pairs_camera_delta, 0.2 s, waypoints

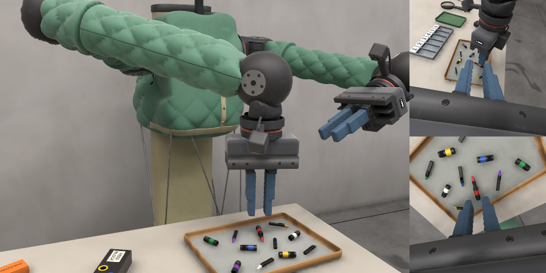R 90 117 636, 1 97 24, -100 1 -3, 16. L 214 -7 647, -79 51 -33, -45 -12 88, 18. Camera 311, 0 -97 -23

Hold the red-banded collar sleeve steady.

R: position x=+0 y=-41 z=-10 rotation rx=-0.1 ry=-0.5 rz=+0.1 | L: position x=+0 y=+0 z=+0 rotation rx=+0.7 ry=-0.2 rz=+0.0
